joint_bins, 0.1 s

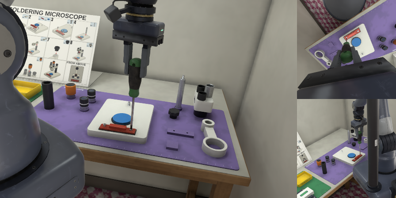R joints 2 22 108 0 49 166, 405 -14 985, 0 0 -100, -19 98 0, 31. Torso joints 547. Base. Camera -58 -331 1177, 78 46 -43, 54 -84 9

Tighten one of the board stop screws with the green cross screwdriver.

128 128 128 128 128 91 50 128 128 128 128
